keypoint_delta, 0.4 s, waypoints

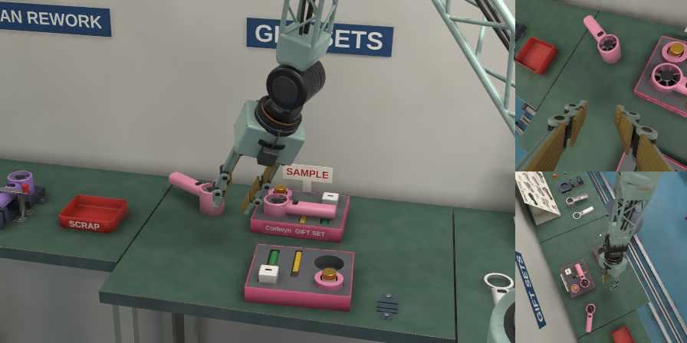R -42 763 1452, -35 89 31, 94 31 17, 52. Base. Camera 890, 0 43 90, 100 -1 0

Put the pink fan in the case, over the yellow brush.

R478496576485494474475496502 B500500500
